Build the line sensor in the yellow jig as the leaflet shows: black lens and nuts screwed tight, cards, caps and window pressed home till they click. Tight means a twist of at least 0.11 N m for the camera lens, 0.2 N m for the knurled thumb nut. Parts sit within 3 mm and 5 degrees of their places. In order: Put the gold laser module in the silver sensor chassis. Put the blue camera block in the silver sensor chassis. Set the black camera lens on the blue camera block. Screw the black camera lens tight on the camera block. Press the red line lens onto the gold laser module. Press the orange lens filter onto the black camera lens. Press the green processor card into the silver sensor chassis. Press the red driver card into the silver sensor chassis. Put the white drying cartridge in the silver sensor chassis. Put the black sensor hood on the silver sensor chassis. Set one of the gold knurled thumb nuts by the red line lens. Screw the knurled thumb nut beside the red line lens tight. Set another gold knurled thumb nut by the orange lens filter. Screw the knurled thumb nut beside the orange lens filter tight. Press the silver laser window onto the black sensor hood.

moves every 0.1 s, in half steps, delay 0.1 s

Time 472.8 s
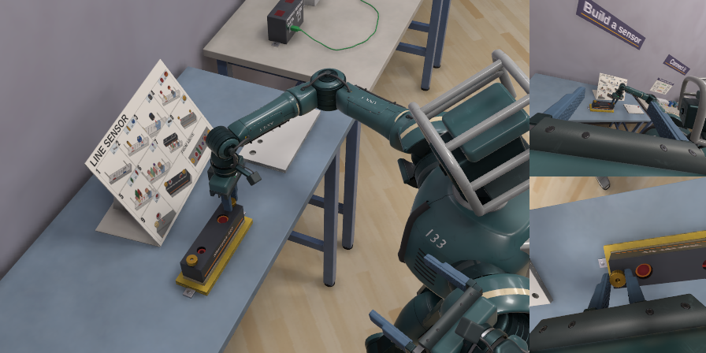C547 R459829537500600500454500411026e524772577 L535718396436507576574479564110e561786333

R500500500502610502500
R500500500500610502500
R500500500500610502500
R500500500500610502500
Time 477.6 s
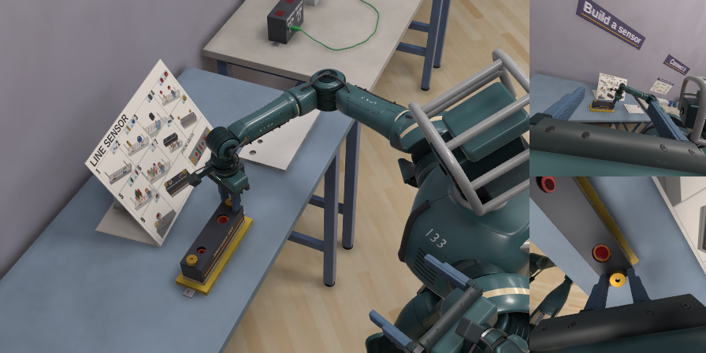C547 R459829537500600500425500566034e524772577 L535718396436507576574479564110e561786334

R500500500498390500500
R500500500500390500500
R500500500500390498500
R500500500500390498500e500494500
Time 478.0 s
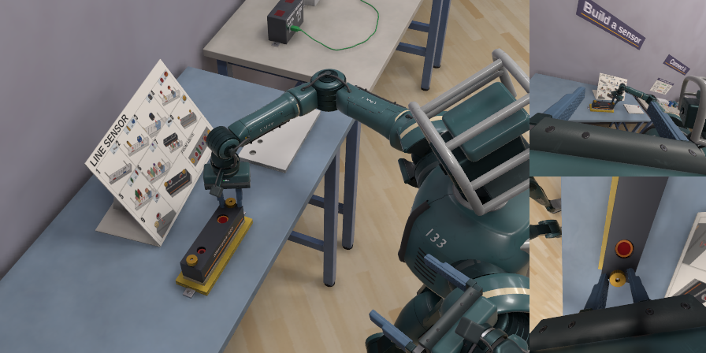C547 R459829537500600500400500490034e524772577 L536718396436507576574479564110e561786334

R500500500500388498500
R500500500500390500500
R500500500500390498500
R500500500500390498500
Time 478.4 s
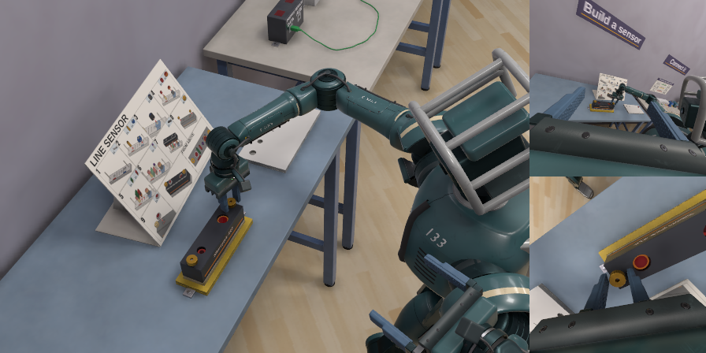C547 R459829537499600500440500420034e524771577 L535718396436507576574479564110e561786334

R500500500500390498500
R500500500500390498500
R500500500500396500500
R500500500500436500500
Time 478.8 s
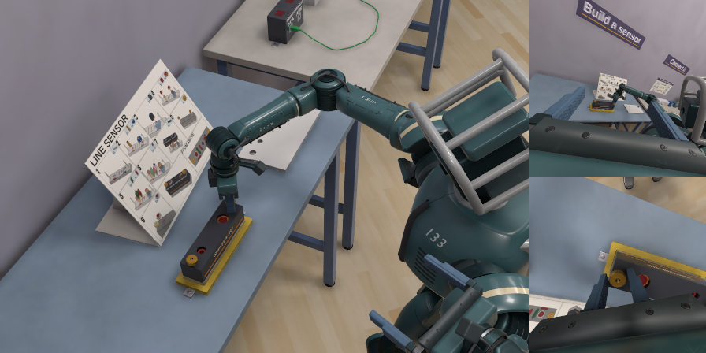C547 R459829537500600500518500402034e523772577 L535718396436507576574479564110e561786334

R500500500500478500500
R500500500
R500500500500500500466
hold
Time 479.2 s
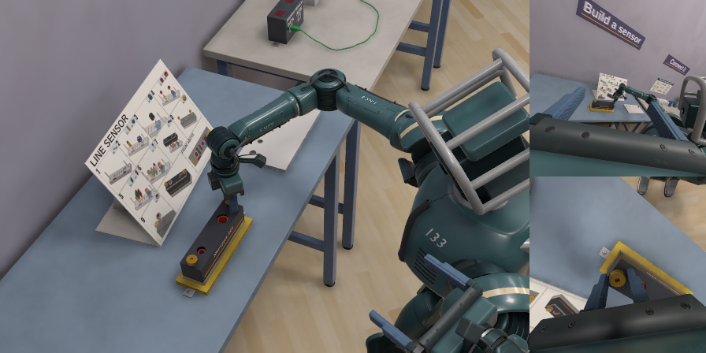C547 R459829537499600500536500407027e524772577 L535718396436507576574479564110e561786334

hold
hold
R500500500500508500500
R500500500500546500500e500496500
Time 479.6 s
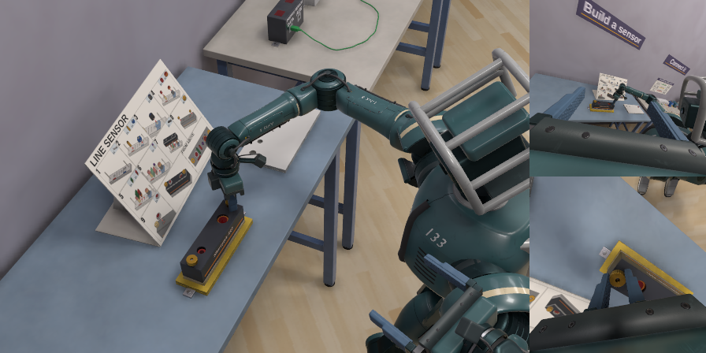C547 R459829537499600500535500406026e524772577 L535718396436507576574479564110e561786334

R500500500500586500500
R500500500500606500500
R500500500500610502500
R500500500500610502500e502496502
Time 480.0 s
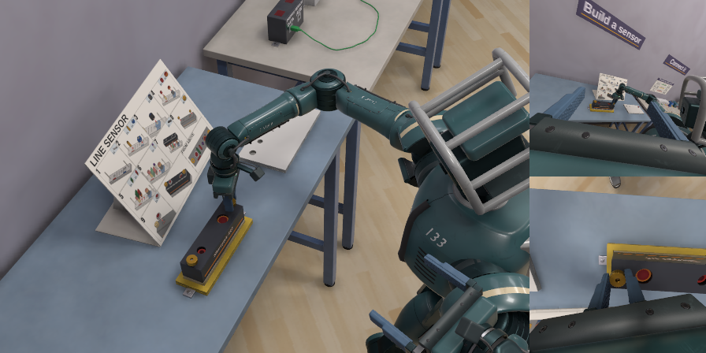C547 R459829538500600500473500404026e523772577 L535718396436507576574479564110e561786334

R500500500500610502500
R500500500500612502500
R500500500500610502500
R500500500500610502500
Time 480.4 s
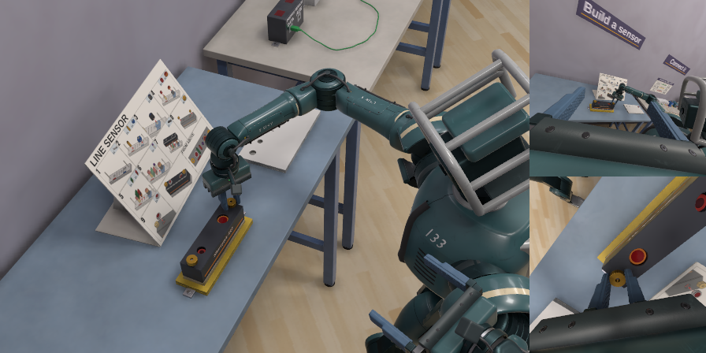C547 R459829538500600500411500455025e523771577 L535718396436507576574479564110e561786334

R500500500500610502500
R500500500502610502500
R500500500502610502500e504498503
R500500500501610504500
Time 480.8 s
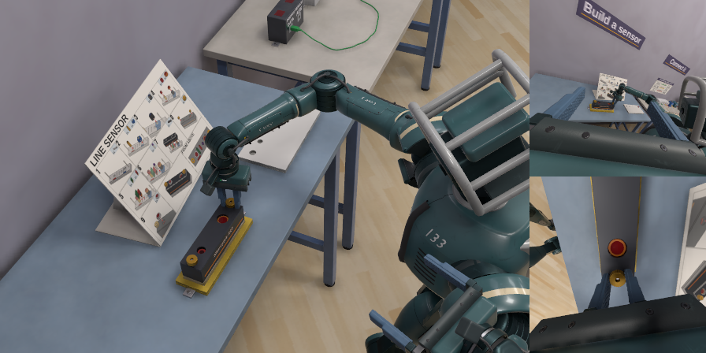C547 R460829538501600500410501545025e523772577 L535718396436507576574479564110e561786334

R500500500501610504500
R500500500502610502500
R500500500502610502500e498494500
R500500500502610502500
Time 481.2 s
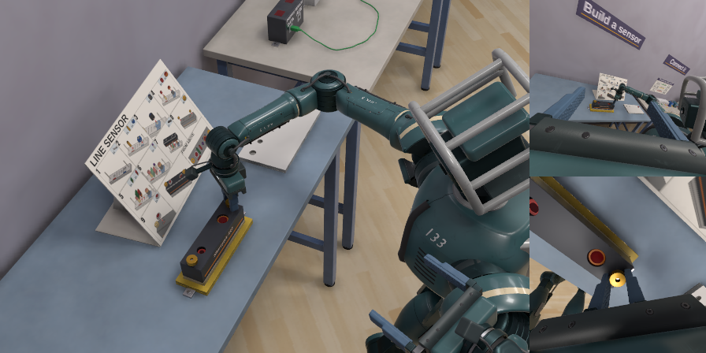C547 R460829538500600499462501593025e524773577 L535718396436507576574479564110e561786334

R500500500502612502500
R500500500502610500500
R500500500500610500500
R500500500500610500500
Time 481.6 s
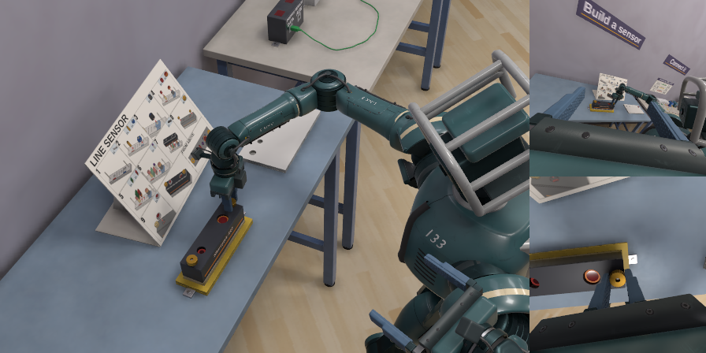C547 R460829537500600500543500590025e524772577 L536718396436507576574480564110e561785333

R500500500500612502500
R500500500502610502500
R500500500500610502500e500498500
R500500500500610502500
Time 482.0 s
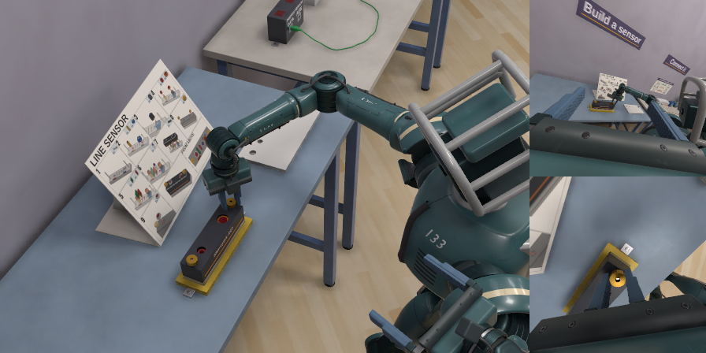C547 R459829537500600500595500530025e524773577 L535718396436507576574479564110e561786333

R500500500500612502500
R500500500500610502500
R500500500500602502500
R500500500502564502500
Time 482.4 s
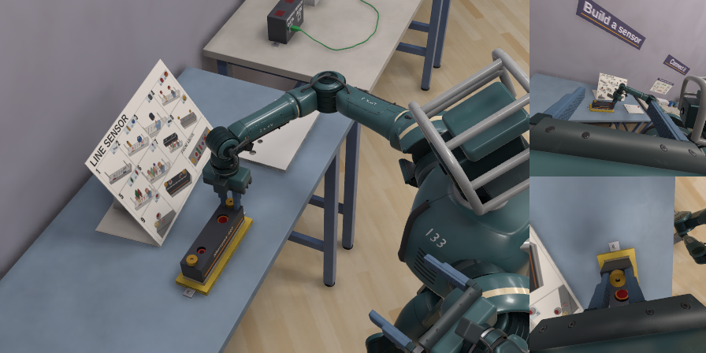C547 R459829537500600499587500450025e524773577 L535718396436507576574479564110e561786334

R500500500502524500500
hold
hold
R500500500500500500510
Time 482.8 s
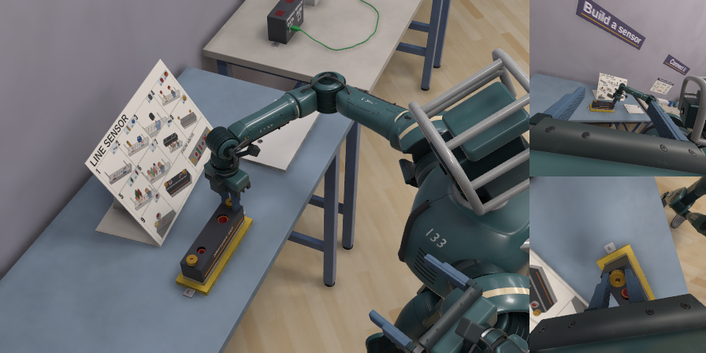C547 R459829537500600500575500434025e524774577 L535718396436507576574479564110e561786334

R500500500500500500509
hold
hold
R500500500500492500500
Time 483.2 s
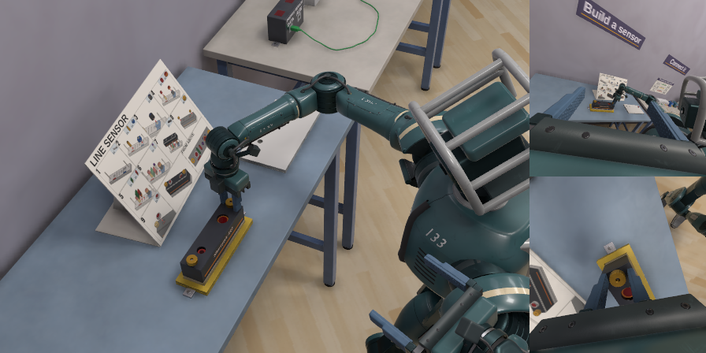C547 R459829537500600500575500434034e524774577 L535718396436507576574479564110e561786334

R500500500500454500500
R500500500500412500500e502492502
R500500500500394500500
R500498500500390500500
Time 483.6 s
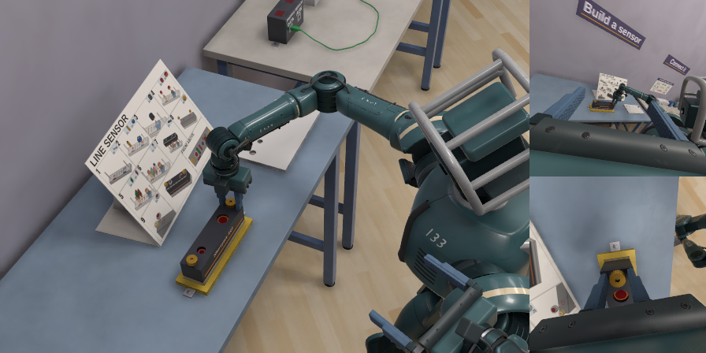C547 R459829537500600500596500473034e524773577 L535718396436507576574479564110e561786334

R500500500500390498500
R500500500500390498500
R500500500500390500500
R500500500500390500500
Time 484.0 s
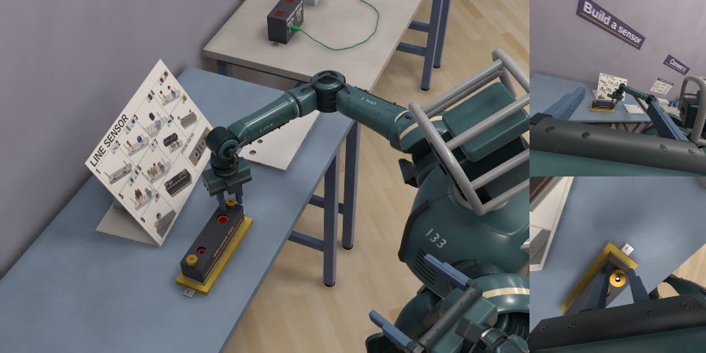C547 R459829537500600500580500561034e524773577 L535718396436507576574479564110e561786334

R500500500500388500500
R500500500500390498500e500494500
R500500500500390498500
R498500500500390500500
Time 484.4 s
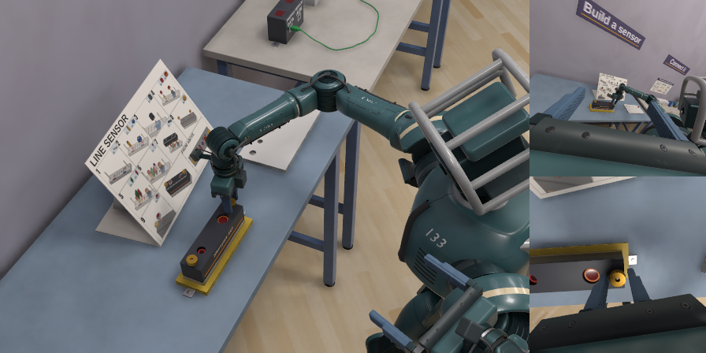C547 R459829537500600500509500600034e524772577 L535718396436507576574479564110e561786334

R500500500500390500500
R500500502500390498500
R500500500500390498500
R500500500500390498500
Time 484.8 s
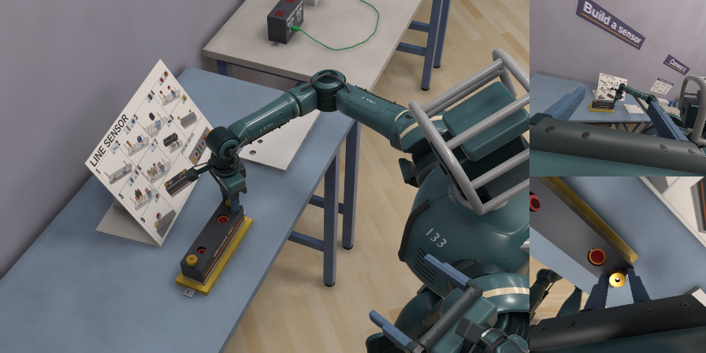C547 R459829538500600500440500580034e524772577 L536718396436507576574479564110e561786334

R500500500500390500500
R500500500500390500500e502494502
R500500500500390498500
R500500500500390498500
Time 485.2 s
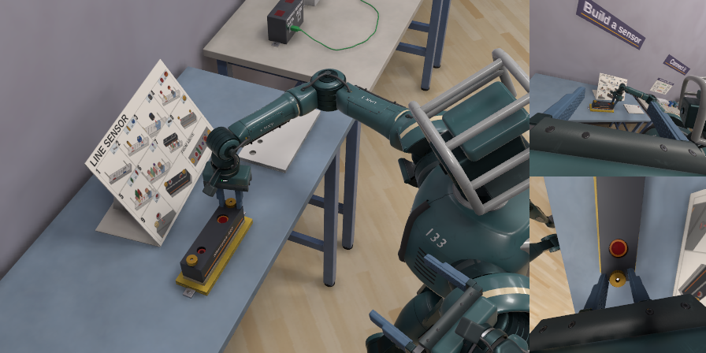C547 R459829538499600500400499500034e524772577 L535718396436507576574479564110e561786334

R500500500500390498500
R500500500500390498500
R500500500500390498500
R500500500500390498500
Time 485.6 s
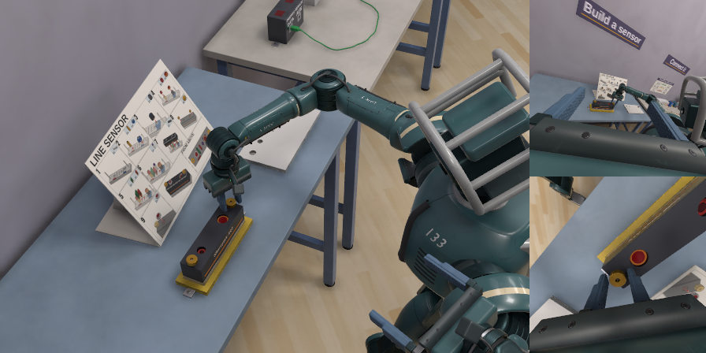C547 R459829537500600500432500427034e524772577 L535718396436507576574479564110e561786334

R500500500500390498500
R500500500500390498500e500494500
R500500500500390498500
R500500500500396498500
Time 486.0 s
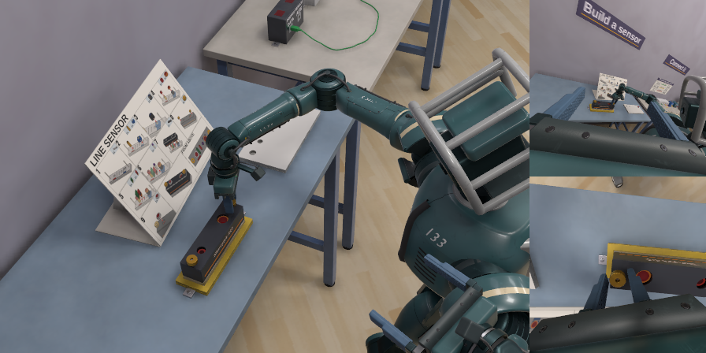C547 R459829537500600500498500400034e524772577 L535718396436507576574479564110e561786334

R500500500500436500500
R500500500500478500500
R500500500500496500500
R500500500500500500466
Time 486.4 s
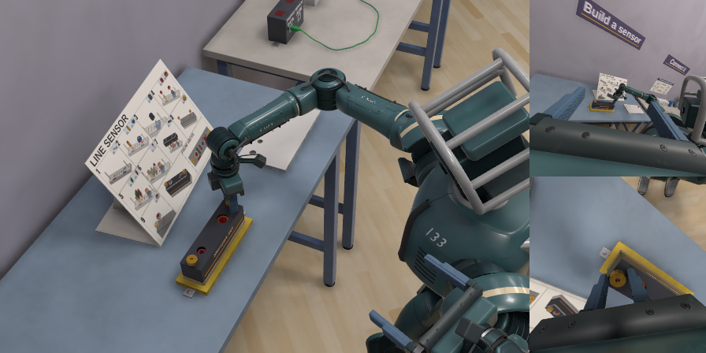C547 R459829537500600500536500407034e524771577 L536718396436507576574479564110e561786334

hold
hold
hold
R500500500500508500500
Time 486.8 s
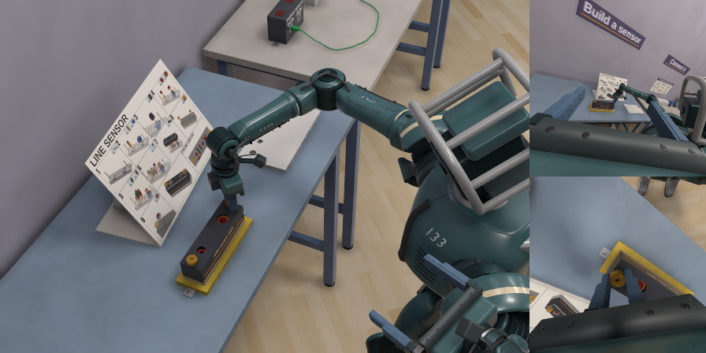C547 R459829537500600500536500407025e524771577 L535718396436507576574479564110e561786334

R500500500500546500500
R500500500500586500500
R500500500500604502500
R500500500500608502500e502496502
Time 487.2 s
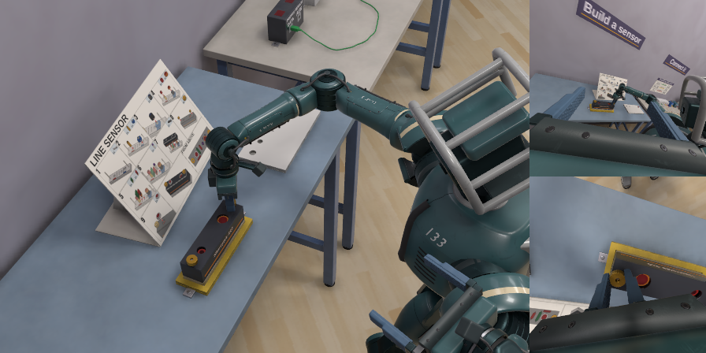C547 R459829537500600500484500401024e524772577 L535718396436507576574479564110e561786334

R500500500500608502500
R500500500500608502500
R500500500500610502500
R500500500500610502500
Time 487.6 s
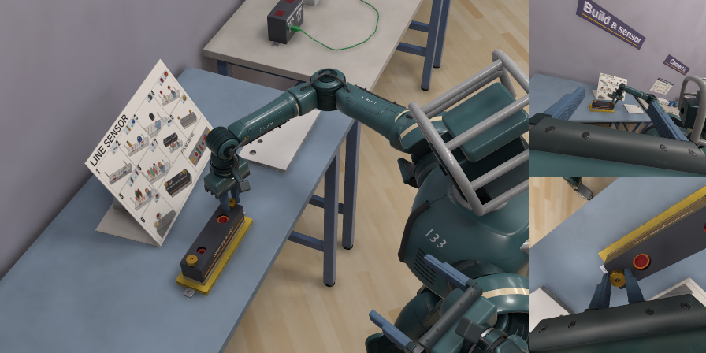C547 R459829538500600500417500445024e524772577 L535718396436507576574479564110e561785334

R500500500500610502500
R500500500500610502500e498494500
R500500500502608502500
R500500500502608502500
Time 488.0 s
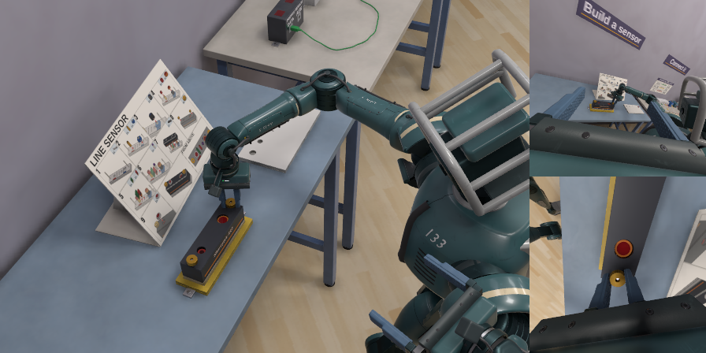C547 R459829538500600500403500523024e523771577 L535718396436507576574479564110e561786333

R500500500502610502500
R500500500502610502500
R500500500501608504500
R500500500501608504500
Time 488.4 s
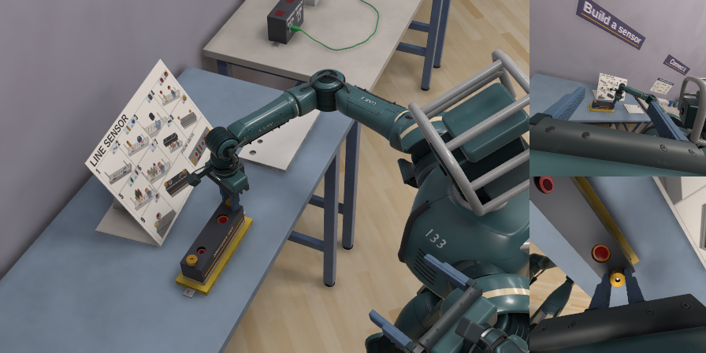C547 R460829537501600500441501581024e523772577 L535718396436507576574479564110e561786333

R500500500502610502500
R498500500502604502500
R500500500502582502500e500496500
R500500500502556502500
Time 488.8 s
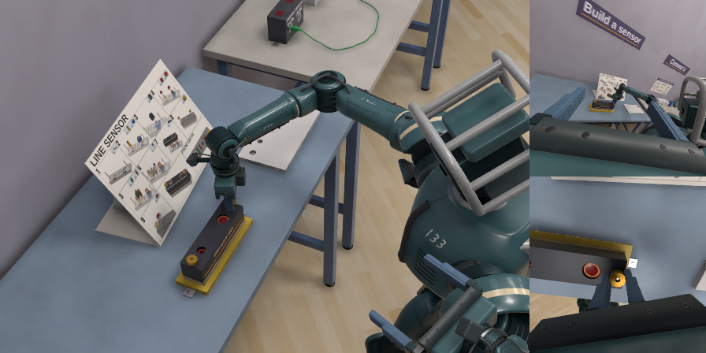C547 R460829537500600499515501599024e524773577 L535718396436507576574479564110e561786333

R500500500502544502500
R500500500502540500500
R500500500502524500500
hold
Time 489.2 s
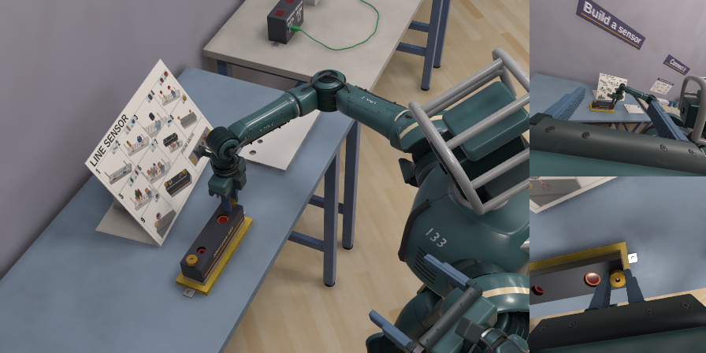C547 R459829537500600499545501589024e524773577 L535718396436507576574479564110e561786334

R500500500500502500500
hold
R500500500500506500500
R500500500500520500500
R500500500500536500500
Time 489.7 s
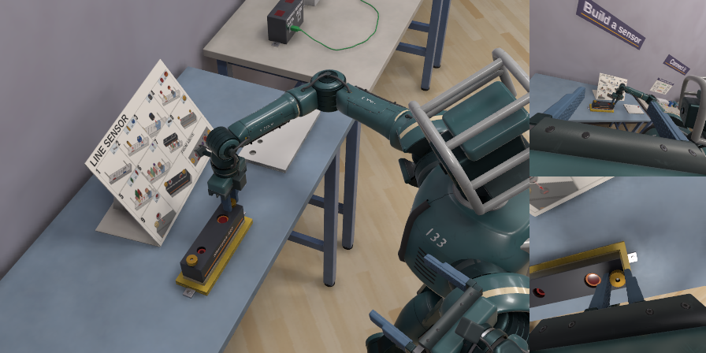C547 R459829537500600500547501588024e524773577 L535718396436507576574479564110e561786334

R500500500500544500500
R500500500500546500500
R500500500500544500500
R500500500502540500500
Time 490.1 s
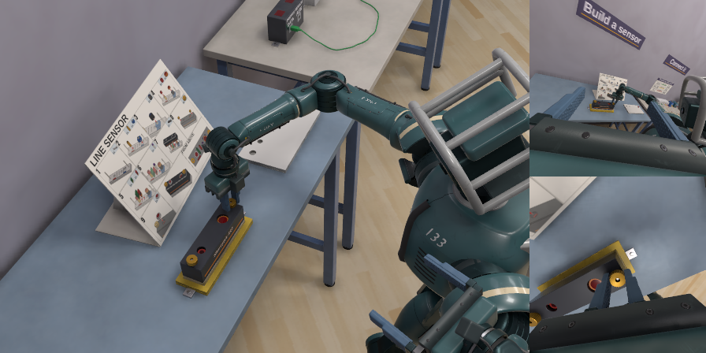C547 R460829537500600499570501571024e524773577 L535718396436507576574479564110e561786334

R500500500502528500500
hold
hold
R500500500500504500510
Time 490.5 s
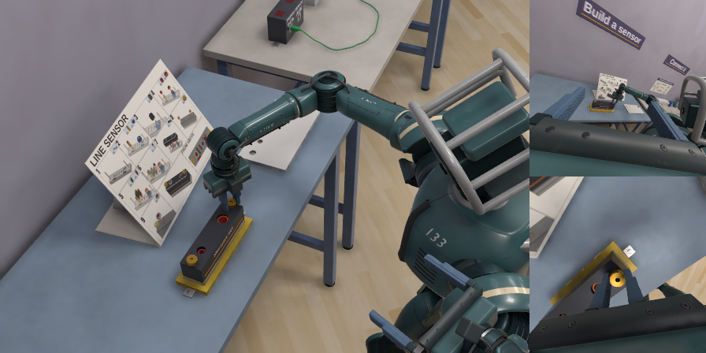C547 R460829537500600500582500557024e524773577 L535718396436507576574479564110e561786334

hold
R500500500500502500500
hold
R500498500
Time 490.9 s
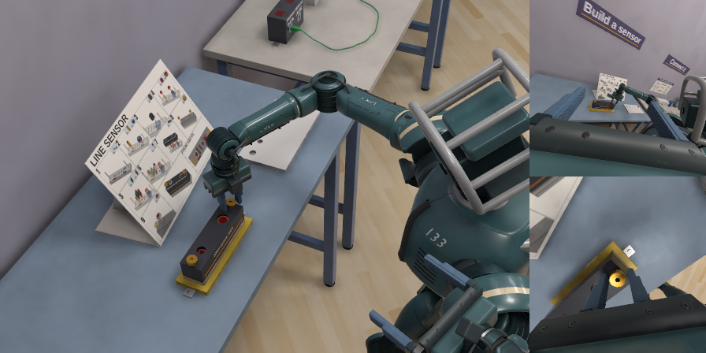C547 R460829537500600500583500556034e524773577 L535718396436507576574479564110e561786334

R500482500
R501466504502500502510
R507458530505500505500
R517460557509500506500
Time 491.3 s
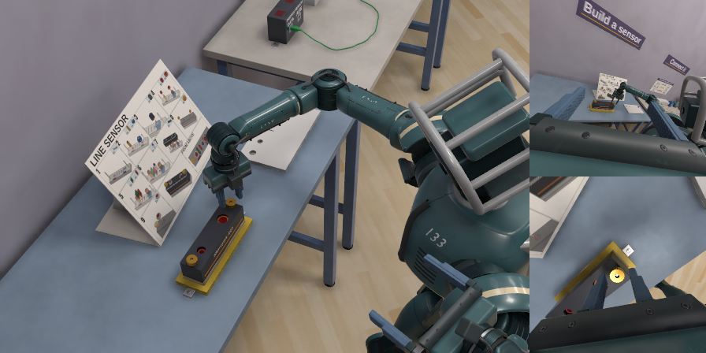C547 R460823540498600502583501556044e525771578 L535718396436507576574479564110e561786334

R528476579511500506500
R534496594509498507500
R535508601509498507500
R535510601511500506500
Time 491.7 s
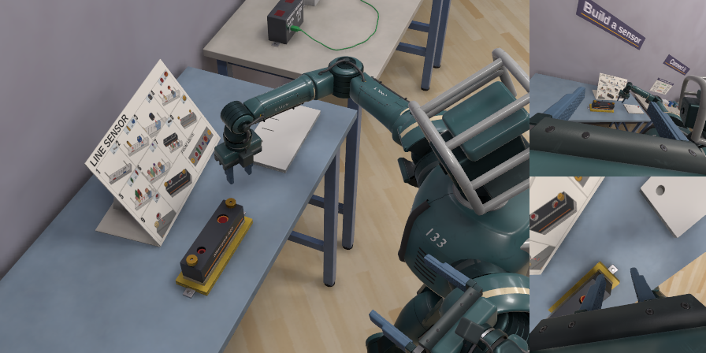C547 R467821559492599509582501557044e539769588 L536718396436507576574479564110e561786334

R537512601511500506500
R537510601509500506500
R537510601509500506500
R535510601511498508500
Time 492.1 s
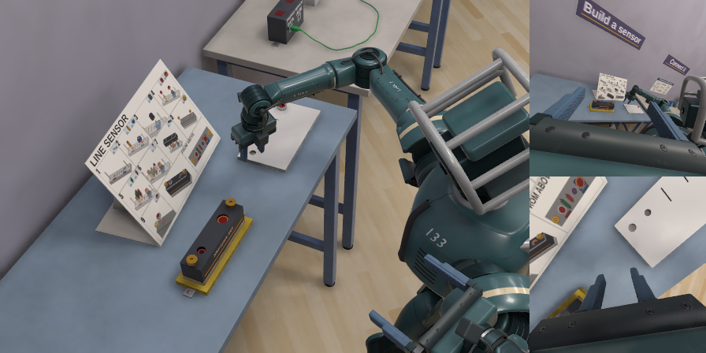C547 R474823579488598516582501557044e550769593 L536718396436507576574479564110e561786334

R535510601511498508500
R537510599509500507500
R537510601509500507500
R537510601511500506500
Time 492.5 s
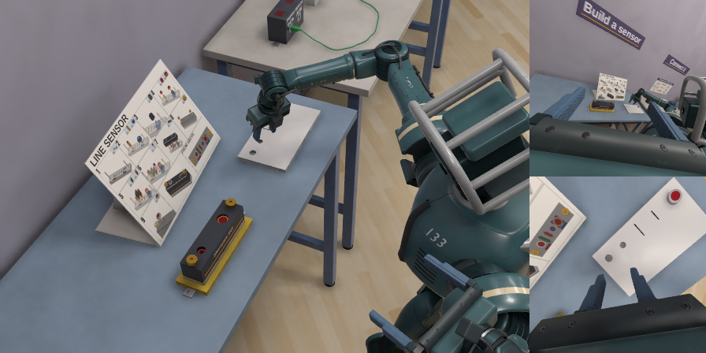C547 R482825600483596523582501557044e564767596 L535718396436507576574479564110e561786334

R535508601511500506500e548498505
R535508601511500508500e546500503
R535508599511498508500e542498503
R537508599511498508500e534494501
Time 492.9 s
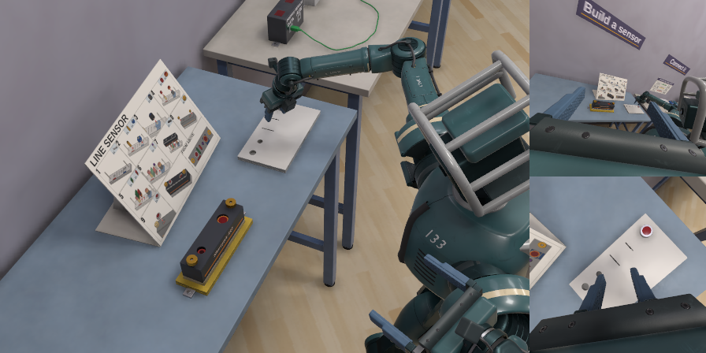C547 R490827622478593530582501558044e575767597 L535718396436507576574480564110e561786333

R534510594509500506500e526498502
R529512588509500506500
R517520561
R505524535
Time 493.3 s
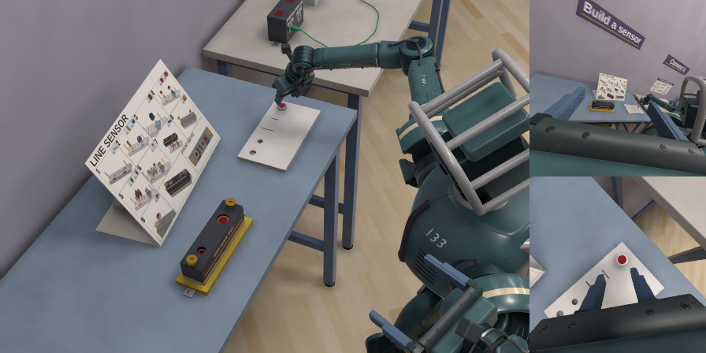C547 R497830642473589536581501558044e581766597 L535718396436507576574479564110e561786334

R496516514
R497506504
hold
hold
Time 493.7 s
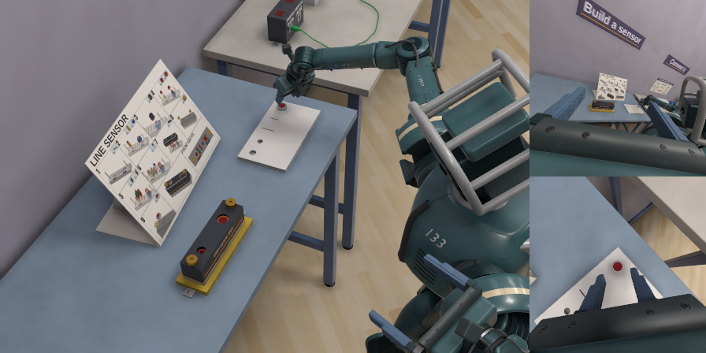C547 R496833645473589537581501558044e579766597 L535718396436507576574479564110e561786334

R493514505502500502500
R488530512
R487542518
R487542518
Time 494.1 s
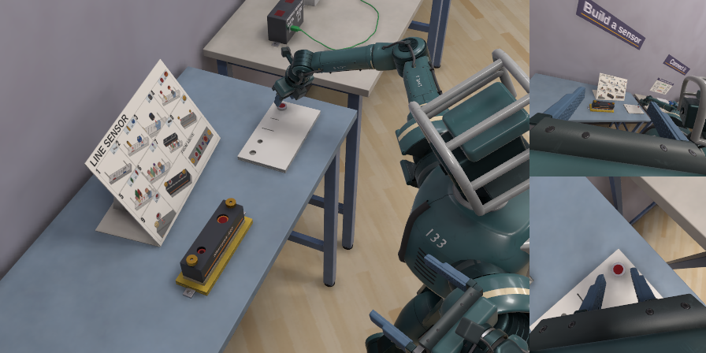C547 R494838647472589537581501558044e575767597 L535718396436507576574479564110e561786334

R490534515502500500500
R492522511
R497510506
R498504500
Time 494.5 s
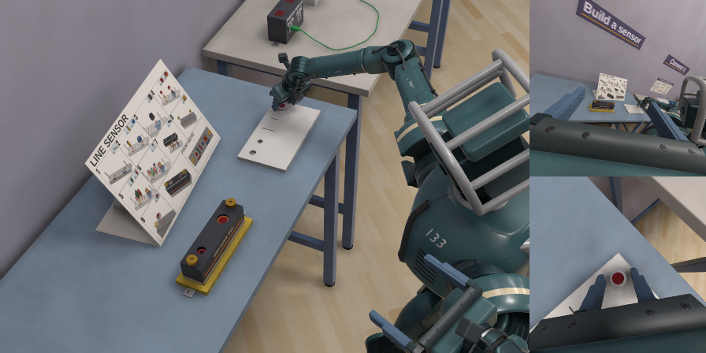C547 R493844650472588538581501558044e570768597 L535718396436507576574479564110e561786334

hold
R500500500500500500460
R500500500500500500460
R500500500500500500460
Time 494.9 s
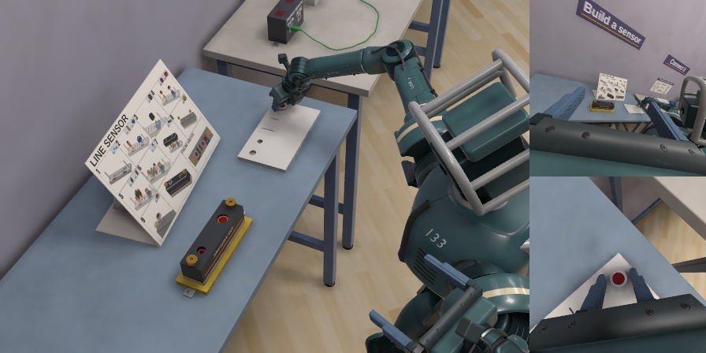C547 R493844650472588538581501558033e570768597 L535718396436507576574479564110e561786334

R500500500500500500467
hold
hold
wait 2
R500482498500496500500
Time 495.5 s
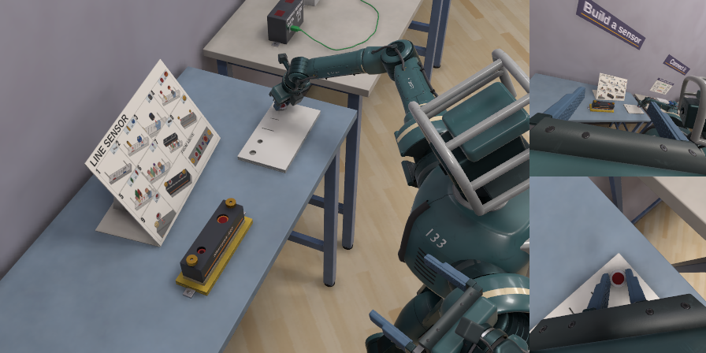C547 R493844650472588538581501558027e570768597 L535718396436507576574479564110e561786334

R497464493500492500500
R487454468498482500500
R477452440498474500500
R469462416500472500500
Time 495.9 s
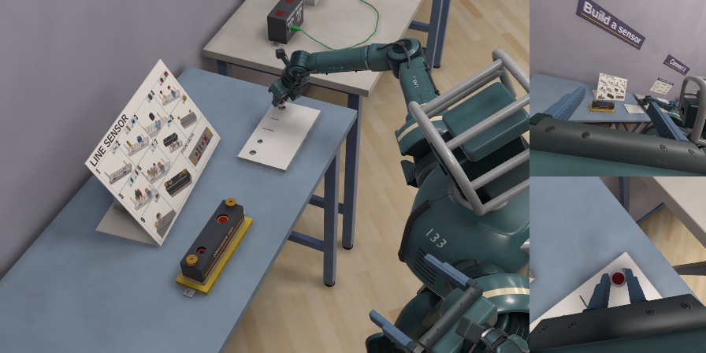C547 R491836645469588535575501566027e574767597 L536718396436507576574479564110e561786334

R465474403500472500500
R462480397500472500500
R462482395500472500500
R462484395498472500500
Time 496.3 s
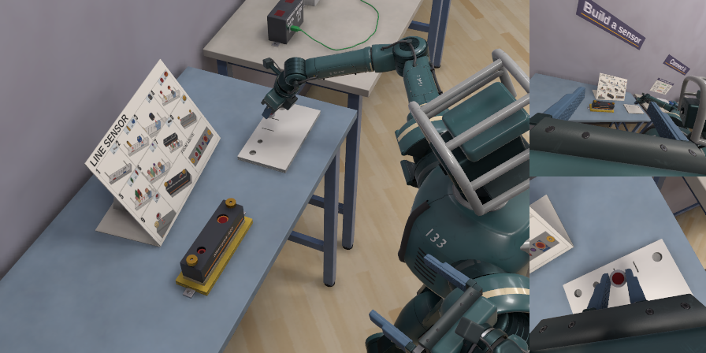C547 R483830624462588528560500580027e577766597 L535718396436507576574479564110e561786334

R462482395498470500500
R462482395498470500500
R462484395500472500500
R462482395500472500500
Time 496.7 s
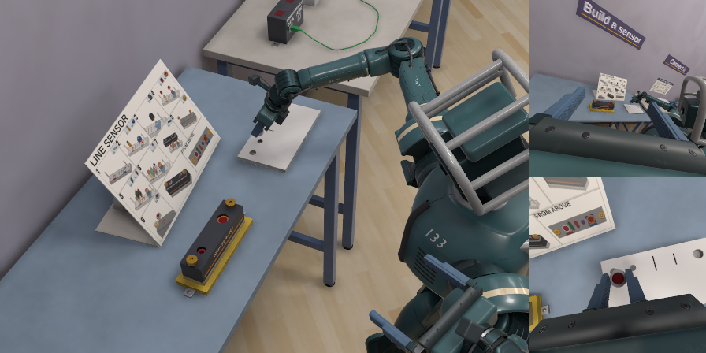C547 R475826601457588519541500591027e573766597 L535718396436507576574479564110e561786334

R464482395500470500500
R464482397498470500500
R464482395498472500500
R464482395500472502500e445500489 Le500498500
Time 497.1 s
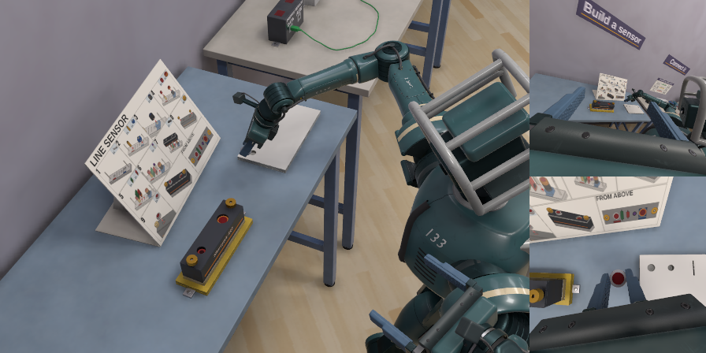C547 R467822578454588509520500598027e565768597 L536718396436507576574479564110e561786334

R464482395500472502500
R462480395500470500500
R466484395500470500500
R466482395500472500500
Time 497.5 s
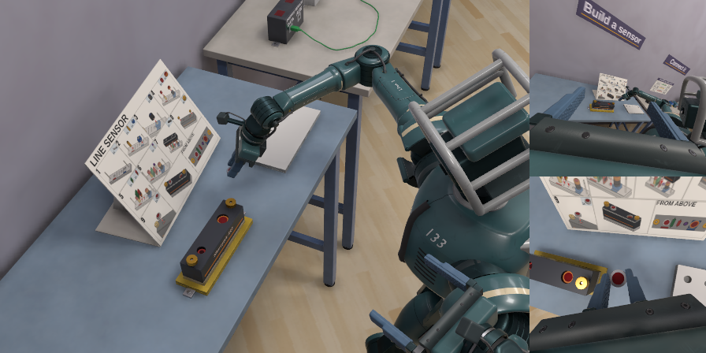C547 R458818552453588498495500600027e548768592 L535718396436507576574479564110e561786334

R466482395498472500500
R464482395498470500500
R464482395500470502500
R466480395500472502500e432492455
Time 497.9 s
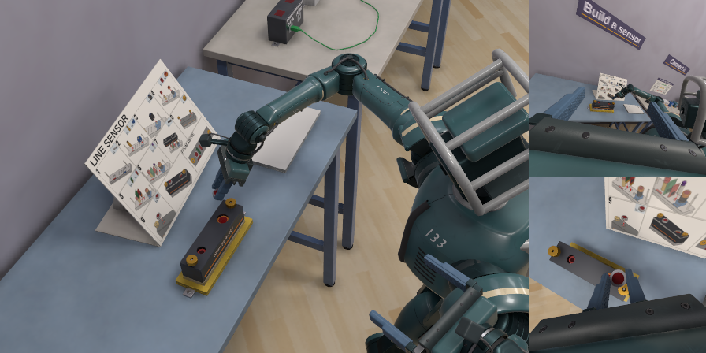C547 R451814532454588488476501597027e537768587 L535718396436507576574479564110e561786334

R466482395500472500500
R467494402500470500500
R472510410500470502500
R480534434500480502500
